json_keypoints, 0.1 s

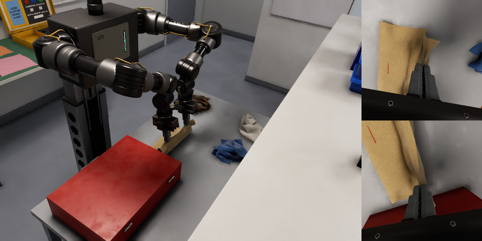R 470 -34 103, 15 0 -99, 99 -1 15, 2. L 473 127 103, 14 0 -99, 99 -1 14, 2. Base. Camera 1002 -835 941, -40 69 -60, 83 55 7
{"right": {"points": [452.5, -33.6, 221.9, 459.5, -33.7, 101.6, 481.3, -33.9, 104.9]}, "left": {"points": [455.5, 127.2, 222.2, 483.6, 127.0, 105.0, 461.8, 127.3, 101.8]}, "base": [0.0, 0.0, 0.000]}

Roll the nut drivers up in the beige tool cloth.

{"right": {"points": [418.0, -32.3, 222.8, 432.1, -32.9, 103.2, 452.7, -33.1, 107.5]}, "left": {"points": [420.1, 128.3, 223.0, 453.8, 128.1, 107.4, 434.2, 128.3, 103.4]}, "base": [0.0, 0.0, -0.001]}
